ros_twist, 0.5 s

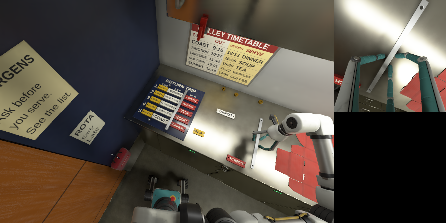R 474 -515 12, 0 0 -100, -34 -94 1, 36, tips 0 -24 200, 21 12 199, -21 12 199. Base. Camera 213 -4 820, 45 5 -89, 10 -99 -1

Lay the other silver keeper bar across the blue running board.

twist: {linear: {x: -0.001, y: 0.000, z: -0.001}, angular: {x: 0.00, y: 0.00, z: 0.00}}
gripper: {position: 0.020}
thumb: {thumb_x: 0.000, thumb_y: 0.018, thumb_z: 0.000}
index: {index_x: -0.014, index_y: -0.009, index_z: 0.001}
middle: {middle_x: 0.015, middle_y: -0.008, middle_z: 0.000}
cmd_vel: {linear: {x: 0.000, y: 0.000}, angular: {z: 0.000}}
